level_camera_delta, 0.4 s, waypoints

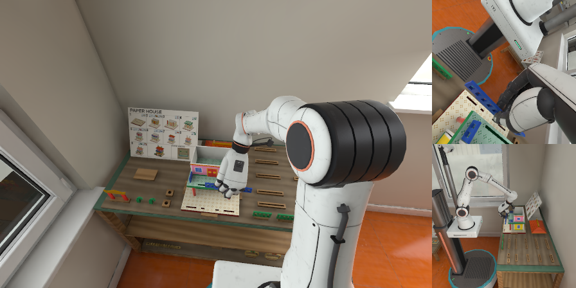R 52 668 427, -27 94 21, -8 19 -98, 0, tips 22 51 178, 30 73 176, 7 72 174, -14 57 93, -30 56 84. Base. Camera 1615, 0 70 72, 100 0 0

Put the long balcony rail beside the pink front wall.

R426506522501503502499t502516495i499492497m500495498r500500500l500500499 B500500500
